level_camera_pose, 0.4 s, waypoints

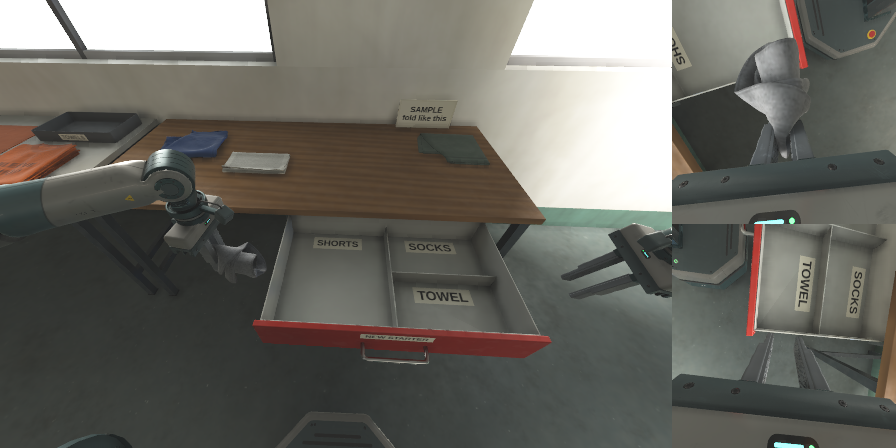R 557 521 300, -24 96 16, 10 -14 99, 34. L -282 508 355, 0 100 1, -19 1 -98, 15. Base. Head 2 46. Camera 1445, 0 72 69, 100 0 0
R639630325476596516510486599034 L430627339500600501481501402015 B500500500 E500500

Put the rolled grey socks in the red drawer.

L429627339500600501481501402010 B504490499 E501500
